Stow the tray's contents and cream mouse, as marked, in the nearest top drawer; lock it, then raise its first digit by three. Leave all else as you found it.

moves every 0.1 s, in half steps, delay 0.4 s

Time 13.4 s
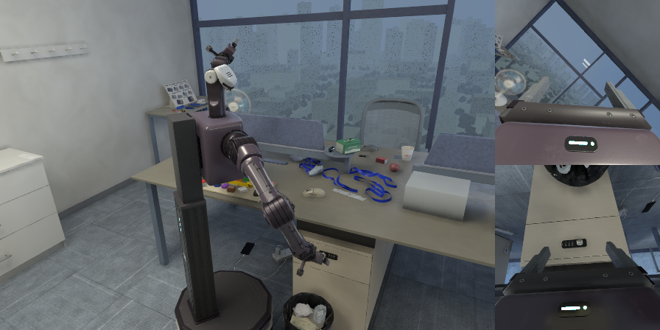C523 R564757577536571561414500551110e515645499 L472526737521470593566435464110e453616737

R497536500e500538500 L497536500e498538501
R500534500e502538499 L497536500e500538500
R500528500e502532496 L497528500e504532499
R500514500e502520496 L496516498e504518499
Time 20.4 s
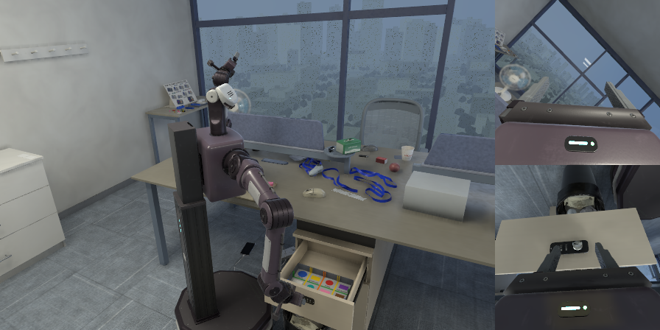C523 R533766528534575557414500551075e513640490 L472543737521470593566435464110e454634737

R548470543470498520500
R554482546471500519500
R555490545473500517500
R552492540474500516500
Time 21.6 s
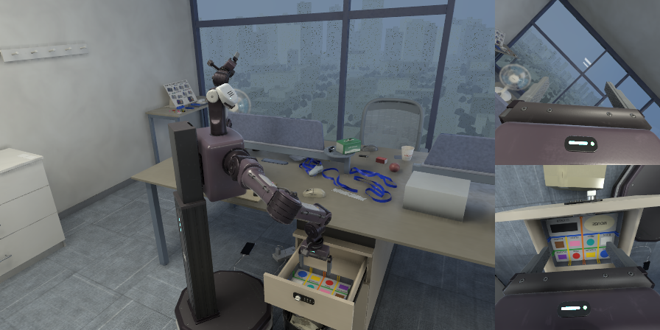C523 R558746548503600505414500551110e519636492 L472543737521470593566435464110e454633737

hold
hold
R499496511500500500480
R499488527e515512511
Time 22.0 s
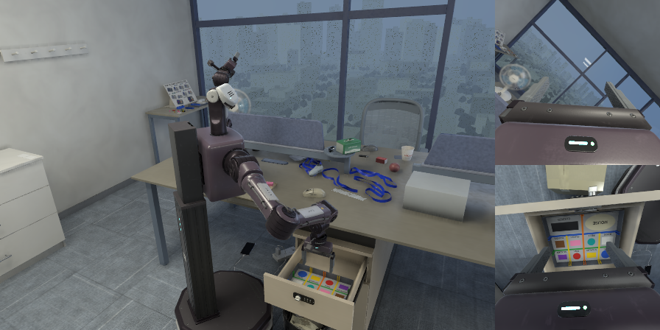C523 R560745550500600500414500550110e518652495 L472543737521470593566435464110e454633737

R497476547e528512518
R497464562500498500500e536520528
R496458558500490500500e539512528
R496456545500480500500e542482520
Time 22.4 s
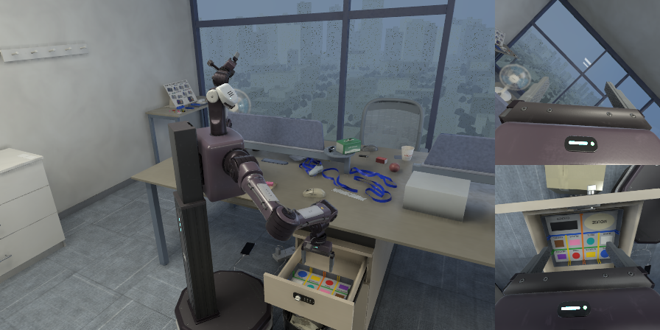C523 R560745552500600500414500550110e518653495 L472543737521470593566435464110e454633737

R494456536500474500500e544464516
R494452531500474500500e540458514
R493452526500476500500e536452512
R492452525500476500500e533450512
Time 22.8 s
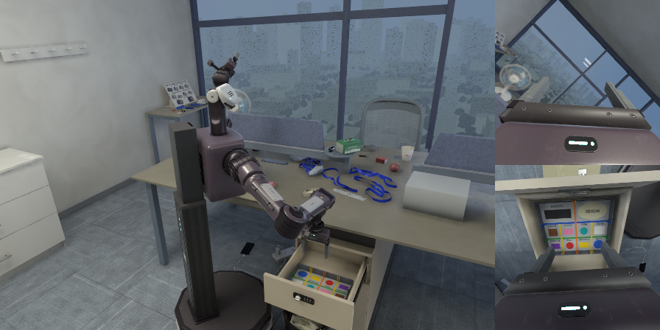C523 R560737564500600500411500545090e525656500 L472543737521470593566435464110e454633737

R494450524500476500500e531452516
R495448522500476500500e527450514
R495446525501474502500e527446517
R493442532500470500500e532446526
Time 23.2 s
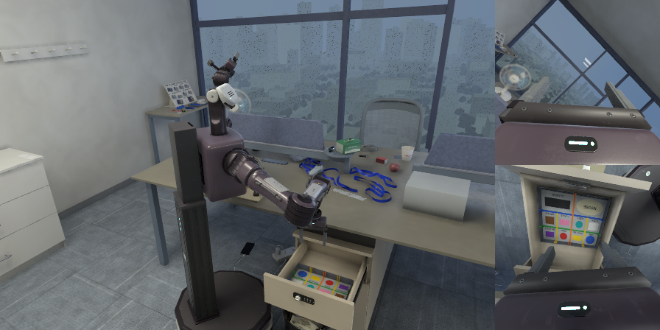C523 R558727571500600500404500527090e534646503 L472543737521470593566435464110e454633737

R495440538500466500500e532444533 Le496500501
R499444543500466500500e532446539
R503448547500464500500e533450546
R506452555500464500500e533450553
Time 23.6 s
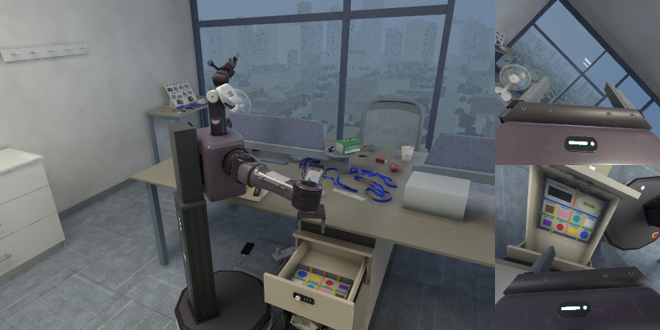C523 R557715576500600500400500507090e539635506 L472543737521470593566435464110e454633737

R510460562500464500500e534446563
R514466567500464500500e530442571
R517474571500464500500e525440578
R521482576502464499500e518436584
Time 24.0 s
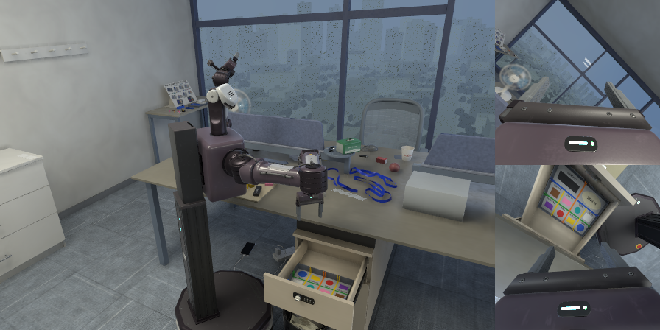C523 R557703587500600500402500480090e546623514 L472543737521470593566435464110e453633737

R525488578502464499500e511440589
R528492581500464500500e513462591
R529494582501464502500e513484588
R529496585503464500500
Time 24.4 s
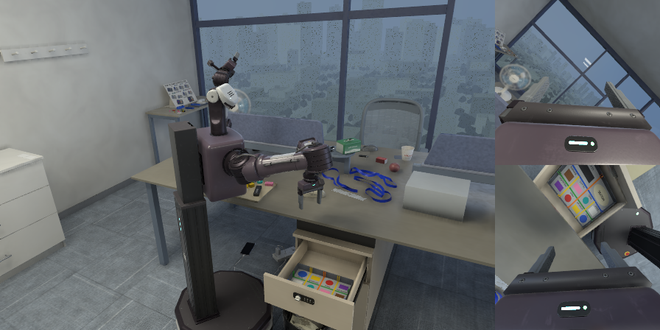C523 R560697600500600499410500457090e553610530 L472543737521470593566435464110e453633737

R528496584502464499500
R529496582502464499500
R529496582502464499500
R529496582502464499500
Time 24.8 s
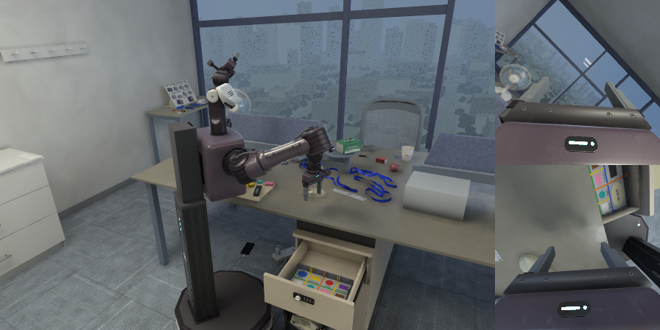C523 R567695621499600500428499431090e555601550 L472543738521470593566435464110e453633737

R529498582500464500500
R528496581500466500500
R527496576502468499500
R521502560502472499500
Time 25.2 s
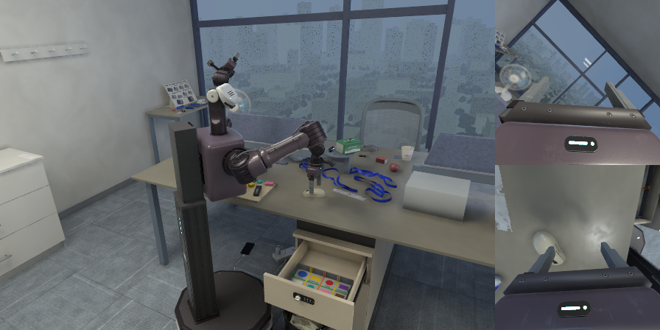C523 R573695640500600500451500413090e555600569 L472543738521470593566435464110e453633737

R515508540502480499500
R508516519502490499500
R502518506
hold
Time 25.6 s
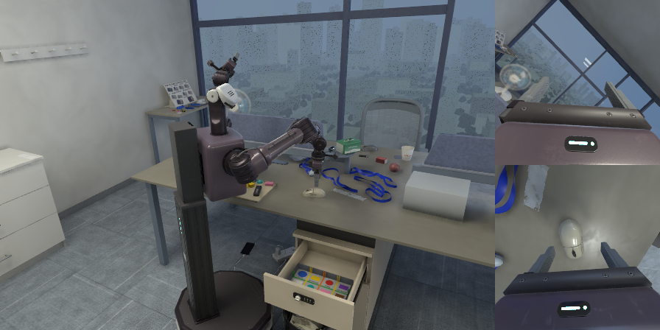C523 R580695658499600499475499403090e550603590 L472543738521470593566434464110e453633737

R500502497
hold
R497498497
R497502497500500500494
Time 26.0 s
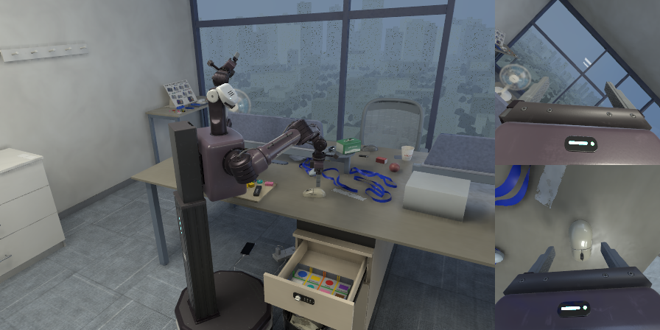C523 R581698663500600500482500402090e547607598 L472543738521470593566435464110e453633737

R499512493
R500526490502502499488
R500544487
R500556487500502500500
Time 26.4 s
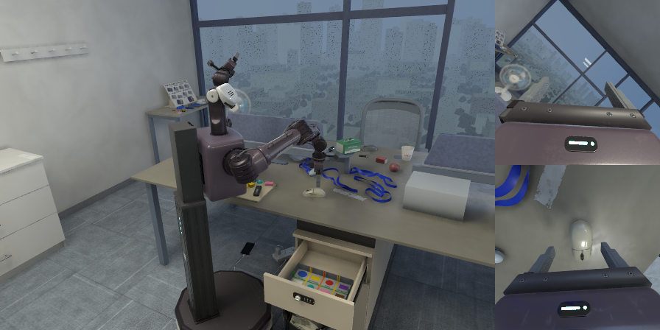C523 R581698663500600500481500402090e547607598 L472543738521470593566435464110e453633737

R500556490
R499546496
R497532497
R497518497
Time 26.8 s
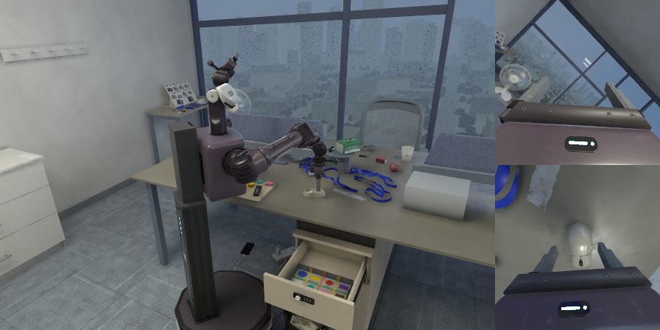C523 R581706661500600500480500402078e549610596 L472543737521470593566435464110e453633737

R499508496
hold
hold
R500500497500500500460
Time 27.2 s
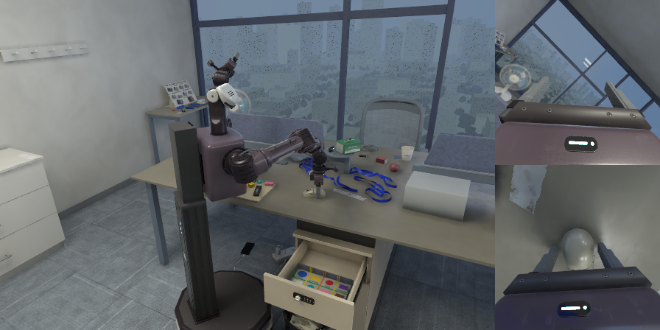C523 R581715661500600500480500402078e550616597 L472543738521470593566435464110e453633737

R500500497502500499460
R500500497502500499460
R500500497500500500500
hold
R499500498502500499490
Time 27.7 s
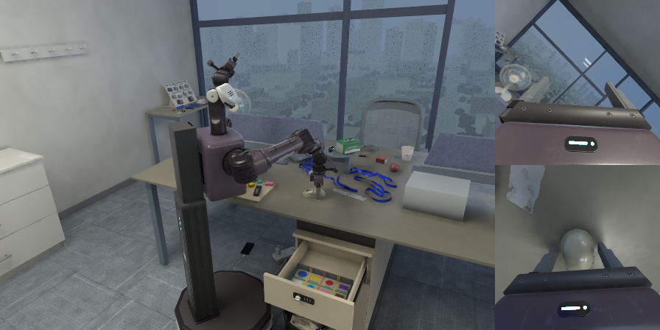C523 R581716661500600500480500402078e550617597 L472543738521470593566435464110e453633737

R497500497500500500490
R497500497500500500490
hold
hold
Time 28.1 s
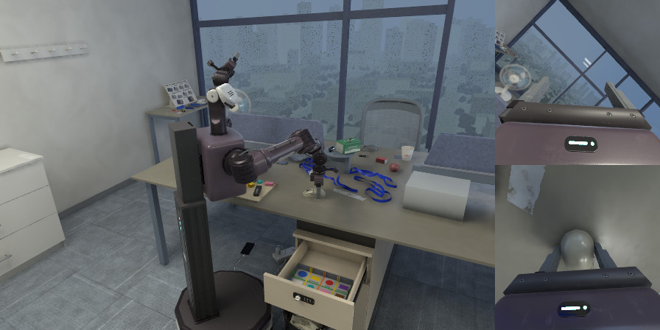C523 R582716660500600500480500402064e550617597 L472543738521470593566435464110e453633737

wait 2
R499488498
R499472498
R499446498
R494430489
R484438462500502500500
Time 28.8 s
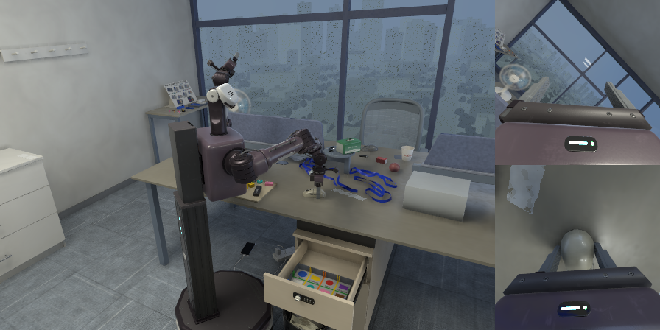C523 R582716660500600500480500402064e550617597 L472543738521470593566435464110e453633737

R474460428
R467478410498504501500e521466413
R464490403e515472412
R462498401498504501500e513482409
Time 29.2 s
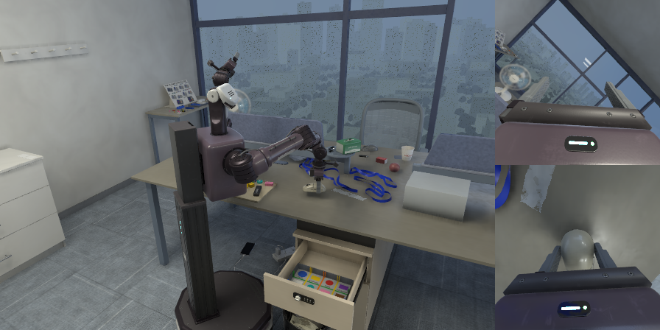C523 R581706660500600500480500402064e550610595 L472543738521470593566435464110e453633737

R462498401e507488408
R462498401498504501500e502492408
R462498401e496494410
R464498400498504501500e490496410
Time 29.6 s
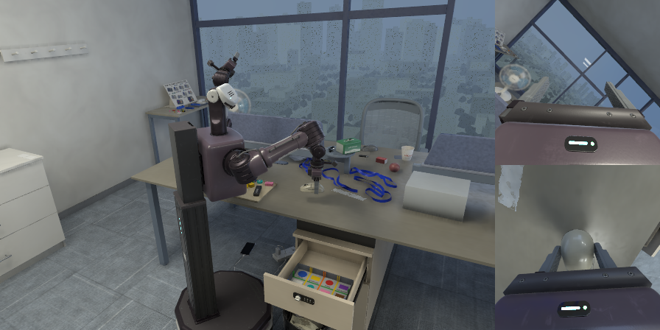C523 R576700645501600500478500403064e555602575 L472543737521470593566435464110e453633737

R462500401498504501500e484502409
R462506401498504501500e480508413
R464516403498504501500e477516415
R466530409498504501500e478526423
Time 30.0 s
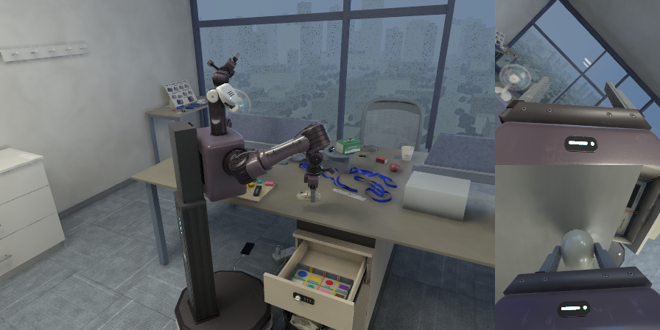C523 R567700620500600499475500403064e555600553 L472543738521470593566435464110e453633737

R468546415498506501500e480546426
R474562425498508501500e485562435
R479576437498510501500e489574449
R482586450497510500500e493582464
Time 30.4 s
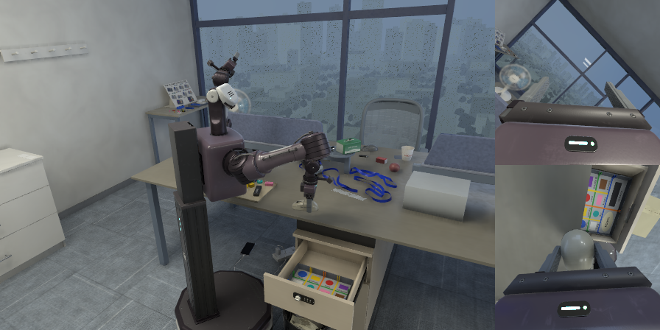C523 R559702598500600499472499404064e551601532 L472543737521470593566435464110e453633737

R485592460497508500500e495578475
R489596468497508500500e500564490
R491596474498510501500e499556496
R490596472500510500500e496554498
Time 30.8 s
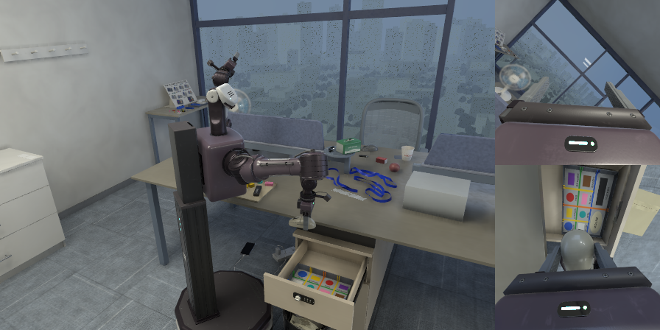C523 R554713583499600498467498406064e547615517 L472543737521470593566435464110e453633737

R489596471499508498500e497550500
R486596467500508500500
R485592466500508500500e493546501
R484590462500508500500
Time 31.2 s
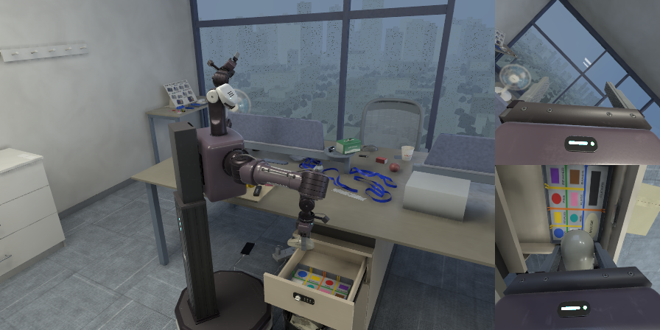C523 R551734575498600496461495408064e546630514 L472543737521470593566435464110e453633737

R482588460498508501500
R485578466
R489566478500504500500
R493546488e496530508
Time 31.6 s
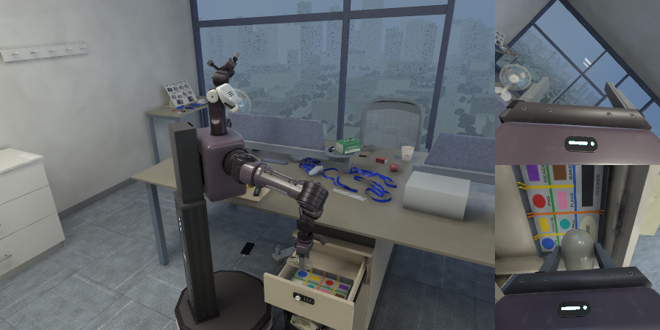C523 R549757568497600495454494411064e545641514 L472543737521470593566435464110e453633737

R495528494e493526504
R499512498
hold
hold
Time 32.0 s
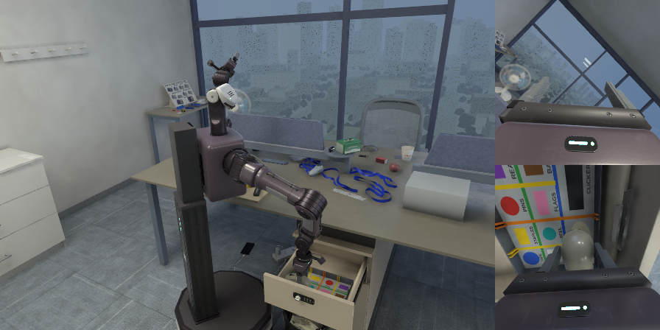C523 R546777560496600494450493414064e545649516 L472543737521470593566435464110e453633737

hold
hold
R499510498
R499522498
